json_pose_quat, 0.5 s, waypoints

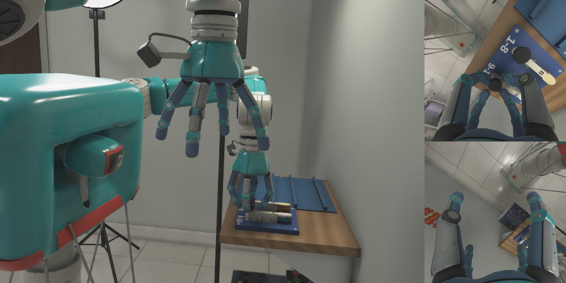R 405 -141 257, 0 0 -100, 0 100 0, 126, tips 0 -73 123, 72 0 123, 0 72 123, -72 0 123. L 409 166 47, 0 0 -100, 1 100 0, 31, tips 0 22 123, 22 0 123, 0 -22 123, -22 0 123. Base. Camera 546 -604 355, -28 94 -21, 96 29 3
{"right": {"position": [0.405, -0.141, 0.257], "rotation": [0.002, 0.000, -1.000, 0.000], "gripper": 0.126, "thumb": [0.000, -0.073, 0.123], "index": [0.072, 0.000, 0.123], "middle": [0.000, 0.072, 0.123], "ring": [-0.072, 0.000, 0.123]}, "left": {"position": [0.409, 0.166, 0.047], "rotation": [0.002, 0.006, 1.000, 0.002], "gripper": 0.031, "thumb": [0.000, 0.022, 0.123], "index": [0.022, 0.000, 0.123], "middle": [0.000, -0.022, 0.123], "ring": [-0.022, 0.000, 0.123]}, "base": [0.000, 0.000, 0.000]}

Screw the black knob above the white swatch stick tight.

{"left": {"position": [0.409, 0.165, 0.047], "rotation": [0.002, 0.007, 1.000, 0.002], "gripper": 0.016, "thumb": [0.000, 0.015, 0.123], "index": [0.015, 0.000, 0.123], "middle": [0.000, -0.015, 0.123], "ring": [-0.014, 0.000, 0.123]}}
